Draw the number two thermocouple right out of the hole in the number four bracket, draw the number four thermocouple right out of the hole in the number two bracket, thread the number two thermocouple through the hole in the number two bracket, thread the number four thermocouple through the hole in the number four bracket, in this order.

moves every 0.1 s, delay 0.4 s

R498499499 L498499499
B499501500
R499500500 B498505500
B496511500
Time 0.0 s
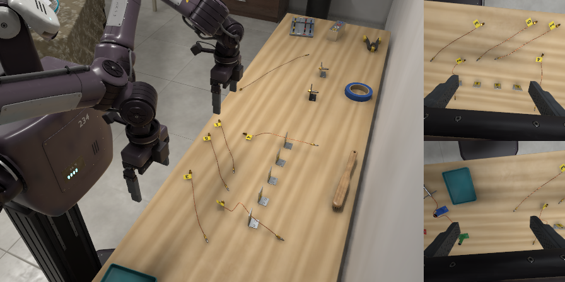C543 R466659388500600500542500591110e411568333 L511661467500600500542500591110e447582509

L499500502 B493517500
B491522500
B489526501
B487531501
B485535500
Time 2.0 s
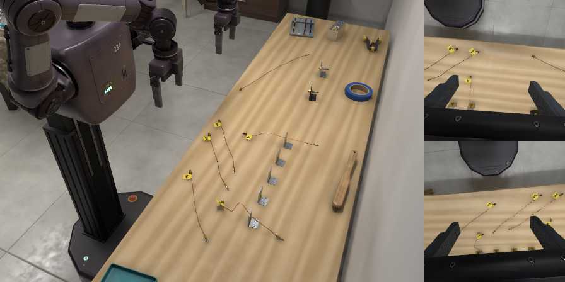C543 R470659479500600500541500591110e415568424 L513661558500600500542500591110e450582600

B478552500
B480549501
B481546501
B482542500
B484538500
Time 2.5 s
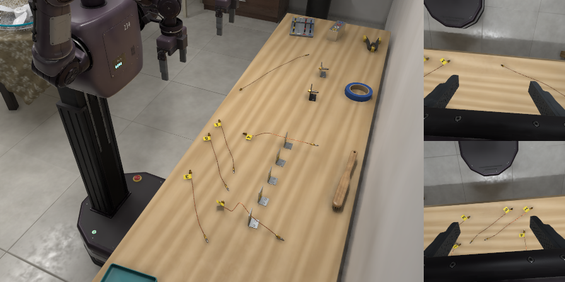C543 R471659513500600500541500591110e416568457 L514661592500600500541500591110e451582633

B486534501
B488529501
B490524500
B492520500
B494515500
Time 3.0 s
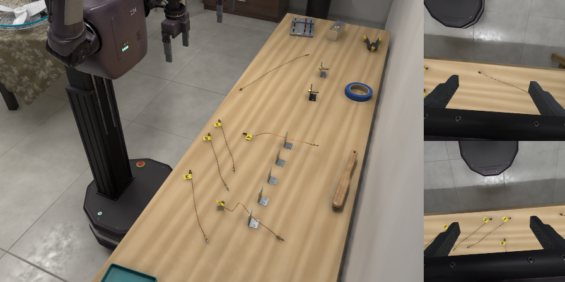C543 R472659538500600500541500591110e417568482 L515661617500600500541500591110e452582658

B496509500
B498504500
hold
hold
hold
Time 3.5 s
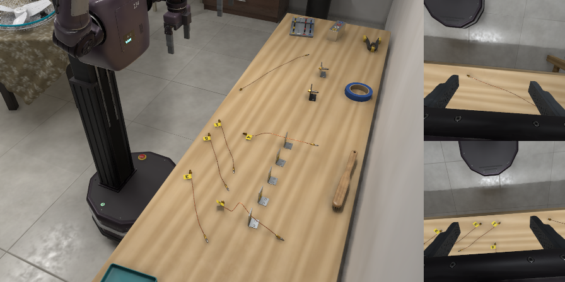C543 R472659549500600500541500591110e417568493 L515661628500600500541500591110e452582669

hold
hold
hold
hold
hold
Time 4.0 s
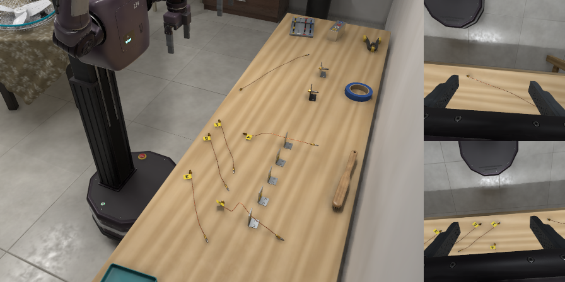C543 R472659548500600500541500591110e417568493 L515661628500600500541500591110e452582669

R500501496503500499500 L499499498498503498500
R502503492506499498496 L500499498495508496497
R505506486510499496500 L500500496491515492500
R508508479516500495492 L501500493488521487493e477526525
R510510473521502494500 L503500488486526482500e469530525
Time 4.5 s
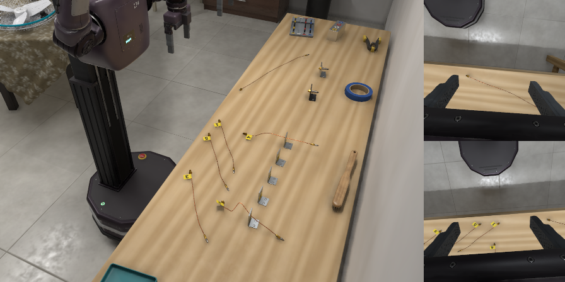C543 R472660548500600502541498591110e417569492 L515661628501600498543501590110e451583670

R512512468524504493487 L505501484485528478489e466536525
R515514463527508492500 L507503480485529473500e463540521
R518515460531512491495 L508503477486530468496e461539515
R519515458531516492500e458554460 L508503475489529465500e467532509
R519515458530519494500e462537478 L508504473493526464500
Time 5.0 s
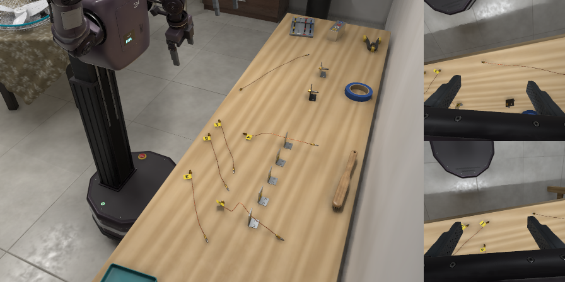C543 R478665536511594534541465584096e409582465 L518662623522593471577502564099e437598683

R516511468523516496495e474528487 L506504479496518471496
R509506481513510498500e486520493 L503503489499509484500
R504503491506506499500e493513496 L502502496501504492500
R503502494504504499500e496510497 L501502497501503494500
R502502493504504499500e496509497 L500501496501503494500e502507503
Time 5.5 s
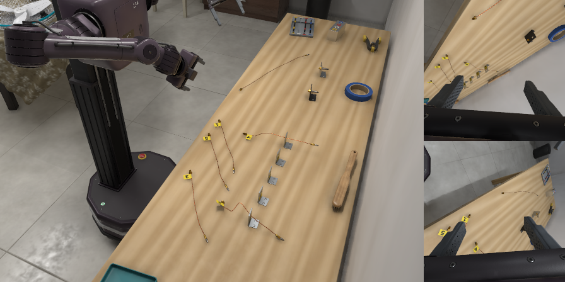C543 R488673514537561570552424539086e389608445 L522664609547563438588457523091e422614688

R502502492504504500500e495510497 L501500497501502494500e502518506
R502502493504504500500 L501500498500502494500e503539509
R502502493504504499500 L500501496500503494500e507556510
R502502493504504499500 L500501495501504494500e513558507
R502502493504504499500 L501502495502503494500e514551501
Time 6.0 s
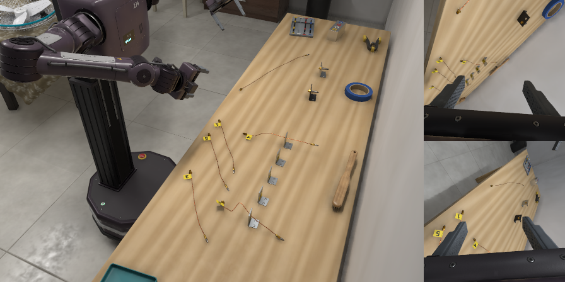C543 R491675510544553572554420526086e386615444 L524665607551557436582445516091e422618689

R502503492505504500500e496510498 L501501494501503494500e513544498
R502503492505504500500 L500500494501503494500e510536496
R502502492504504499500 L500501496501503495500e508533495
R502501492504505499494 L500500496501503494496e511534491
R503503491505506500500e494513499 L501501495502503493500e515544486
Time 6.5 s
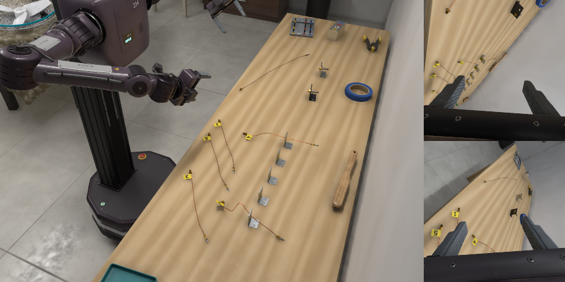C543 R492676506551546573554417515086e383619443 L525666604553552433576436511091e426647691

R504504490506507500500e494515499 L501502493503503492500e519550480
R504504488506508500500e494512499 L502502492504503492500e520549477
R504503488506507500500e495510500 L502502491504503492500e518540476
R504504488506507500500 L501502492504504491500e515533476
R504504489506508500500 L501502492503504491500e511527477
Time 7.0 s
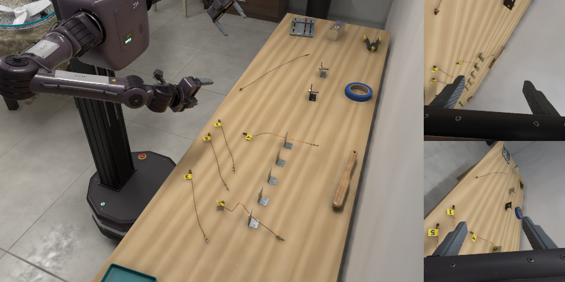C543 R494678501558539571555416501080e380626442 L525668601555547432568426504091e433670684

R504504489506508500500 L501502492503503492500e508522480
R504504488506507500500 L501502493503503492500e506516483
R507507481508512500495e496511500 L503504488506504489496e505517481
R514514465515524501500e494517501 L509511473513507480500e504510487
R515518456517529502490e497515500 L510513466516508476492e497504495
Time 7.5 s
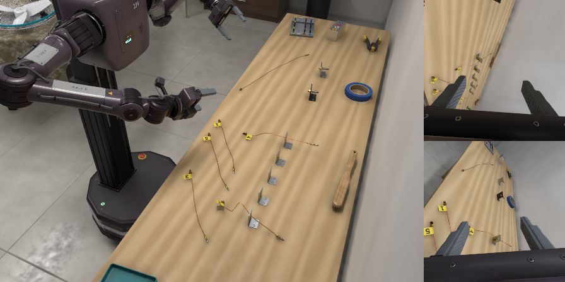C543 R497681494568531566554418483080e377630442 L527669596558543431555416494087e440689671

R510513467512521502500e500509500 L505510476511505484500e497500501
R506507481507513501500 L503506487506502491500e500490511
R505505488504510501500 L503505492505501494500e503470531
R504506488504510501500 L503505494505501494500e507447546
R504505487504510501500 L504505495506500494500e517427550
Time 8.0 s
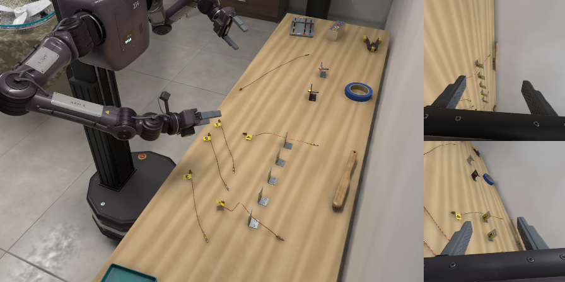C543 R504688477588521543543427447070e375637442 L531674583563538432525407472081e440693666

R504505487504509502500 L502505489505502494500e529420540
R504506486504509502500 L500504484504503494500e531443520
R504507485505510501495 L502505485504502494496e530465505
R506510480505514502500 L505506484507502492500e541457500
R507512474506519503500 L505509479510503490500e555448491
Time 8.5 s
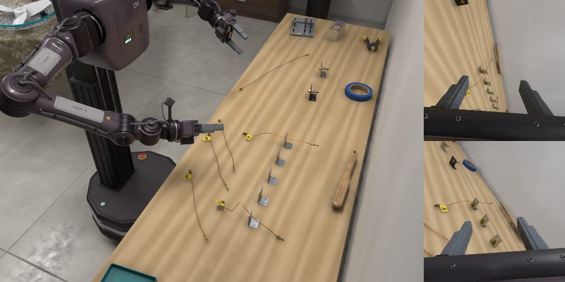C543 R507691469594520527534433434070e377638442 L533678578566538435513409461079e448662688

R508513472506520504500 L505511476511503490500e560452480
R507516470506521504492 L508511475511502490496e559462470
R508517466506524505500 L509514469514503488500e561471458
R508520462506527506497 L510517462517504487496e560483447
R508521461505528506500 L511520455520504486500e556498441
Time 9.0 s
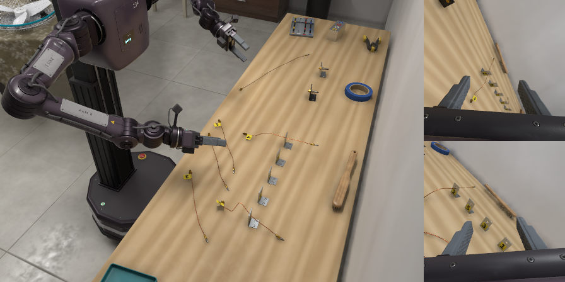C543 R511698457597524501515443420065e382639441 L536682567568537437497415447075e473638685

R507521464504527507500e529508501 L512523451522504486496e547513437
R505517469502523506500 L513524449522504487500e538514435
R503512476501518505500 L513523449522504488496e530511429
R501508484500513504500 L513521452522503489500
R500504490500508502497 L512520456521503491500
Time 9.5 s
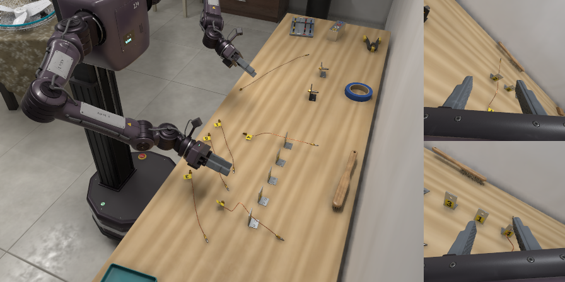C543 R516709436584536459479451415057e395642441 L543693544574540446475442423063e503632656

R499502495500504501500 L511518463518503493500
L510515469515503494496
L509512475513502496500
L507509481510501497500
L505506487507501498500
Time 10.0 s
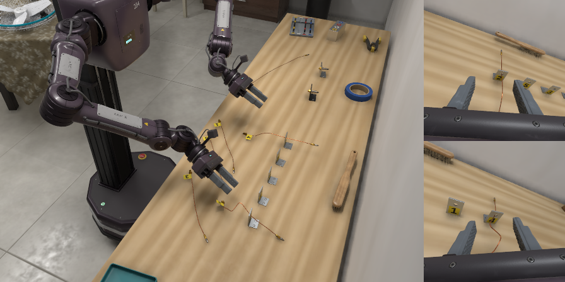C543 R517714427571541442464450421057e402644441 L550706518579545457462481410059e513641621

L503503492504501498500
L501501497502501499500
hold
hold
hold
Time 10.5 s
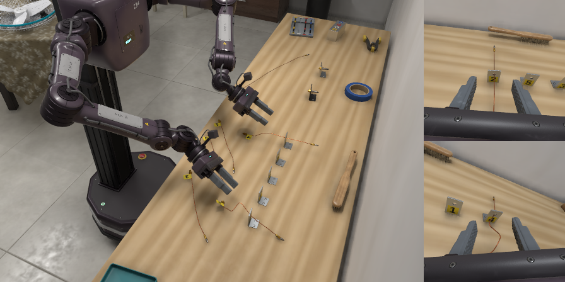C543 R517714427570541442464450421054e402644441 L553711507580547463458500409055e512645606

hold
hold
R499498502 L499499502
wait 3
R501499500501502499500 L506500499499499499497
R503499498504504498497 L512504496499498497500
R505498496507506498500 L518511493498498495500
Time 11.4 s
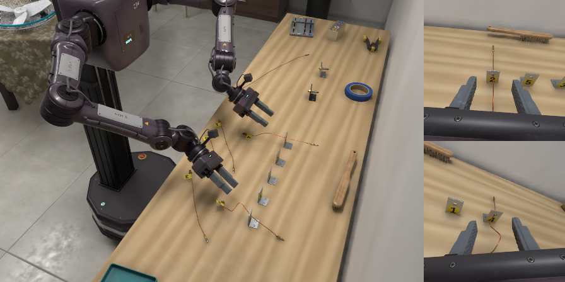C543 R517714427570541442464450421054e402644441 L553711507580547463458500409055e512645606

R506498494508509497500 L523518491497497493500
R507499494510511496497 L522522492497497493497
R507500494511511495500 L516525494497498495500
R506501494511512495497 L509520497498499497497
R506502495512512496500 L503514500
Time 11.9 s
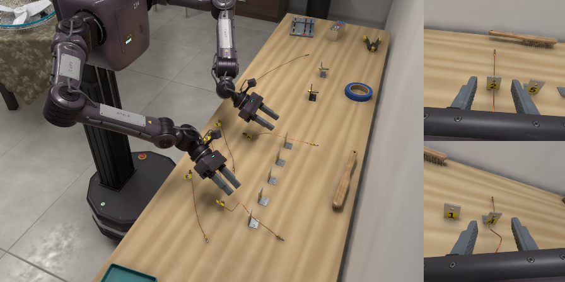C543 R519713425566544439455459421051e405645442 L562716503585540465462500408052e510646599

R506502495512511496497 L501507501500500500497
R505504496511511495500
R504506496511512495497 L499499501500501500497
R504507496511511496500
R504510496509509497497 L499499502500500500497
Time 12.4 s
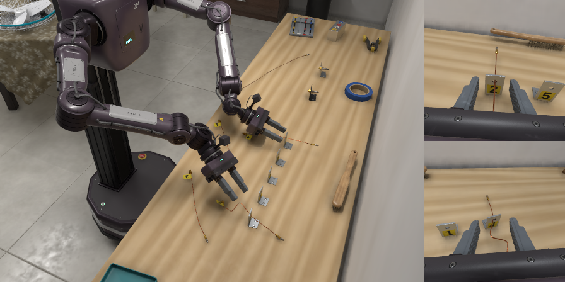C543 R523715421557552436435481427043e410651444 L567726501587535466464500407044e506652591

R504514496506507498500
R504515497503503498497 L499499502500500500497
R502513499
R500506500500500500497 L499499501499500500497
R500500501 L499499501
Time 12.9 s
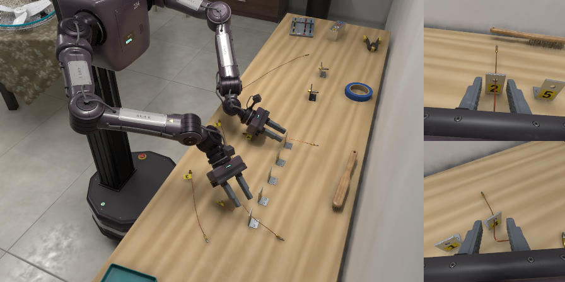C543 R526721418549560437421499439037e416656447 L567726501587535466463500407038e507652591

R500499501499500500497 L499499502500500500497
hold
R499498501500500500497 L500499501500500500497
hold
R499499501500500500497 L499499501500500500497
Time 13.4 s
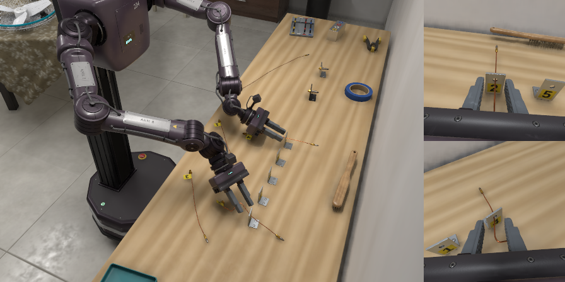C543 R527725417549560437421500439028e417658448 L567726501587535465463500407029e507652592

hold
R500498502500500500497 L499499501500500500497
hold
R499498501500500500497 L499499502500500500497
R499499501
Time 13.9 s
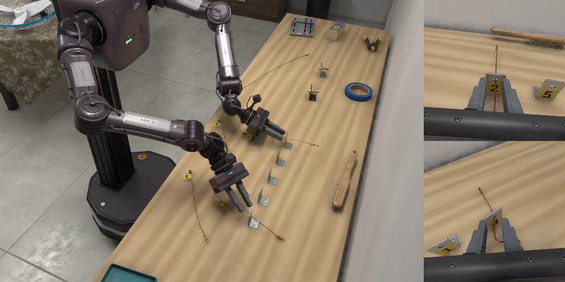C543 R527725417549560437421500439022e417658448 L567726501587535465463500407023e507652591

R499499501499500500497 L500499502500500500497
L500499501
R500498502500500500497 L500499501499500500497
hold
R499499501500500500497 L499499502500500500497
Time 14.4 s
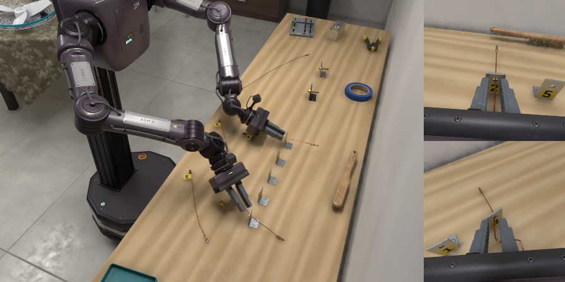C543 R527725417548560437421500439013e417658448 L567726501587535466463500407014e507652592

hold
R499499501500500500497 L499499501500500500497
hold
hold
hold
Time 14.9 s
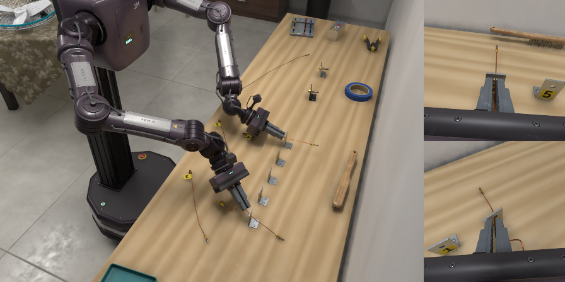C543 R527725417548560437421500439004e417658448 L567726501587535465463500407006e507652592

hold
R495497504500499500500
R491494507500498500500
R488493508501496502500
R487492507502495505500
R486493505501493503500
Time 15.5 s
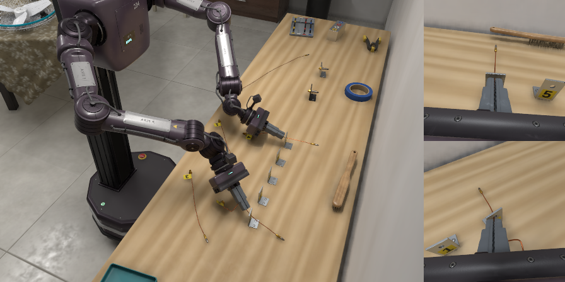C543 R526725418549560437421500438001e416657448 L567726501587535465463500407001e507652591

R484494505500492499500
R481495505500492498500
R481496505500492497500
R483497504500494497500
R487497504499497498500
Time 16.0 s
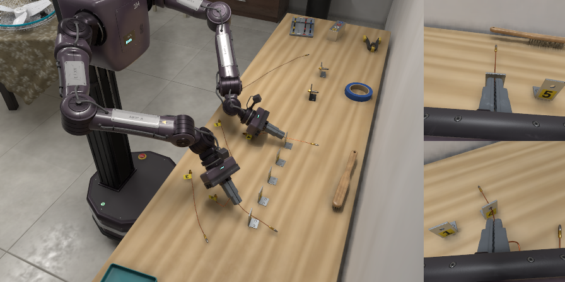C543 R519721421553563444428498430001e407654444 L567726501587535465463500407001e507652591

R493498504 L500499502
hold
hold
hold
hold
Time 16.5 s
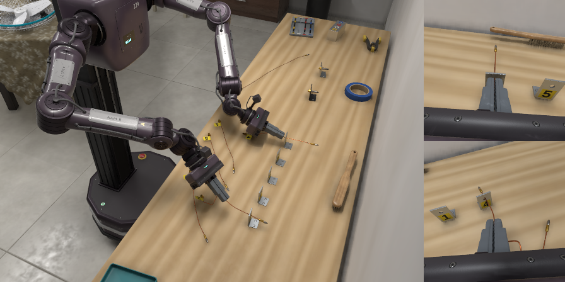C543 R511720423561560448435500424001e396651442 L567726501587535465463500407001e507652592

R494496503
R488494506
R484493507
R483493507
R489495504
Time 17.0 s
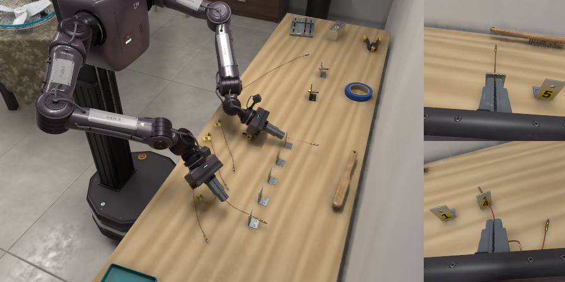C543 R510720423561560448435500424001e395650442 L567726501587535465463500407001e507652592

R497498502
hold
hold
hold
hold
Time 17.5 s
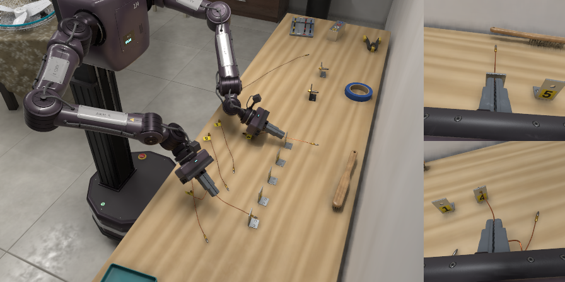C543 R504717425561560448435500424001e389648441 L567726501587535465463500407001e507652592

hold
hold
R493497503
R487495506
R482494508
R480491508
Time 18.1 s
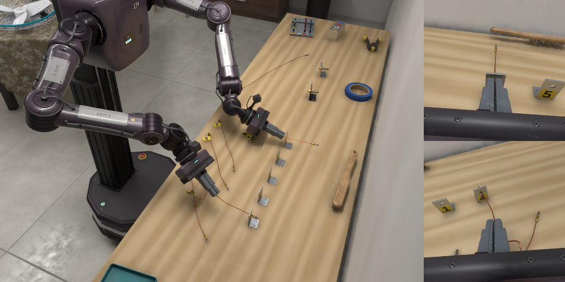C543 R504718425561560448435500424001e389648441 L567726501587535465463500407001e507652592

R481483507500500499500
R485474506 L499499502
R492467504499501498500 L495498503
R498465501498501497500 L490497505
R501472500498501497500 L484497507501499502500
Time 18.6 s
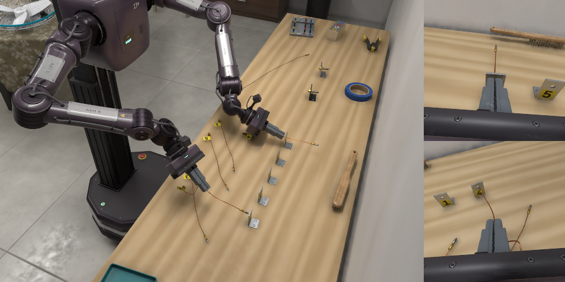C543 R495713428561560448435501424001e380645442 L567726501587535465463500407001e507652592

R502482500499501497500 L480496508502499504500
R502491500 L478496508501500503500
L478497509500500501500
L482499508
L487499506
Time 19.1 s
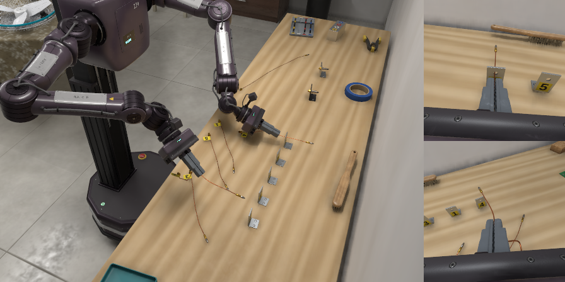C543 R494698429563556446434502425001e376641442 L560725504586539467464500407001e508651595

hold
L498500502
hold
hold
R499498502 L494498503
